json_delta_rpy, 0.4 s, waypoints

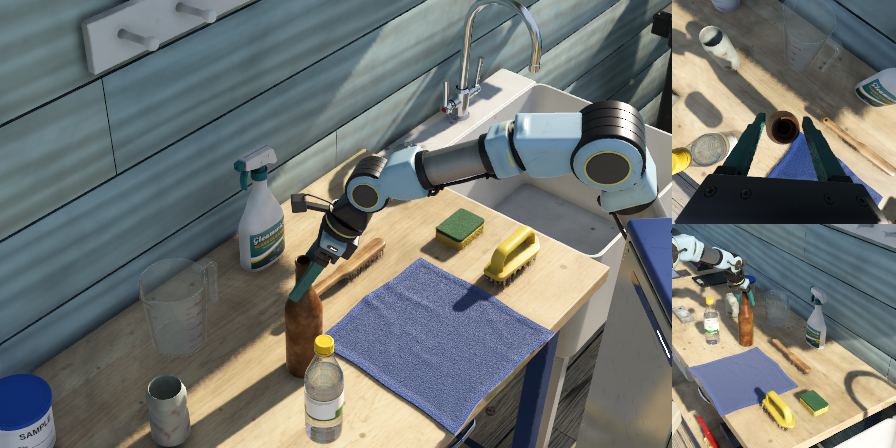R 785 -262 209, 47 -9 -88, -21 -98 -1, 54. Camera 836 1006 1349, -7 -78 -63, -100 8 1

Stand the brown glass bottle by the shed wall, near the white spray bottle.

{"arm": {"position": {"x": -0.1, "y": 0.1, "z": 0.1}, "grip": 0.04}}
